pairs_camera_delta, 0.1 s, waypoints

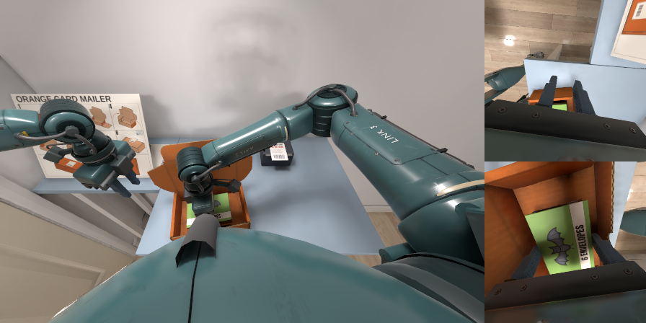R -102 144 494, 1 65 76, 19 74 -64, 90. L -303 69 437, 0 67 74, 14 -73 66, 30. Base. Head -11 49. Camera 515, 0 -66 -75

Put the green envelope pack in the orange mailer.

R: position x=+1 y=+13 z=+15 rotation rx=+0.1 ry=-0.1 rz=+0.1 grip=-3 | L: position x=+0 y=+0 z=+0 rotation rx=+0.0 ry=-0.1 rz=+0.0 | base forward=+0 left=+0 turn_left=+0.0 | head pan=-0.1 tilt=-0.1
